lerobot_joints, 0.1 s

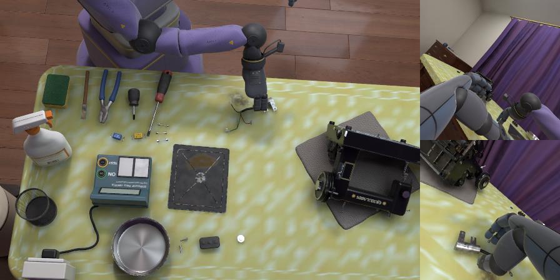R joints 55 -9 -47 65 -11 -95 82, 616 -22 54, 7 4 -100, 78 -63 2, 33, tips 17 16 105, 26 65 106, 7 65 106. L joints -5 54 -20 120 31 14 89, 439 206 163, 26 -96 -4, -94 -25 -22, 83, tips 17 11 104, 26 -92 107, 7 -92 107. Torso joints 276. Camera 884 -592 1302, -20 28 -94, 68 73 7
{"right_j1.pos": 54.7, "right_j2.pos": -8.8, "right_j3.pos": -47.1, "right_j4.pos": 65.2, "right_j5.pos": -10.6, "right_j6.pos": -94.6, "right_j7.pos": 82.2, "right_grip.pos": 40, "right_thumb_x.pos": 16.7, "right_thumb_y.pos": 16.0, "right_thumb_z.pos": 105.2, "right_index_x.pos": 26.3, "right_index_y.pos": 64.7, "right_index_z.pos": 106.3, "right_middle_x.pos": 7.2, "right_middle_y.pos": 64.7, "right_middle_z.pos": 106.3, "left_j1.pos": -4.6, "left_j2.pos": 54.3, "left_j3.pos": -20.0, "left_j4.pos": 120.3, "left_j5.pos": 30.5, "left_j6.pos": 14.0, "left_j7.pos": 89.3, "left_grip.pos": 100, "left_thumb_x.pos": 16.8, "left_thumb_y.pos": 10.8, "left_thumb_z.pos": 104.2, "left_index_x.pos": 26.3, "left_index_y.pos": -91.8, "left_index_z.pos": 106.6, "left_middle_x.pos": 7.2, "left_middle_y.pos": -91.8, "left_middle_z.pos": 106.6, "t1.pos": 275.8}

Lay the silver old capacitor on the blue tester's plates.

{"right_j1.pos": 55.8, "right_j2.pos": -7.9, "right_j3.pos": -51.1, "right_j4.pos": 60.5, "right_j5.pos": -7.2, "right_j6.pos": -90.1, "right_j7.pos": 85.6, "right_grip.pos": 40, "right_thumb_x.pos": 16.9, "right_thumb_y.pos": 15.7, "right_thumb_z.pos": 105.3, "right_index_x.pos": 26.3, "right_index_y.pos": 64.9, "right_index_z.pos": 106.1, "right_middle_x.pos": 7.2, "right_middle_y.pos": 64.9, "right_middle_z.pos": 106.1, "left_j1.pos": -4.7, "left_j2.pos": 54.3, "left_j3.pos": -20.0, "left_j4.pos": 120.3, "left_j5.pos": 30.5, "left_j6.pos": 14.0, "left_j7.pos": 89.3, "left_grip.pos": 100, "left_thumb_x.pos": 16.7, "left_thumb_y.pos": 10.8, "left_thumb_z.pos": 104.2, "left_index_x.pos": 26.3, "left_index_y.pos": -91.7, "left_index_z.pos": 106.6, "left_middle_x.pos": 7.2, "left_middle_y.pos": -91.7, "left_middle_z.pos": 106.6, "t1.pos": 275.8}
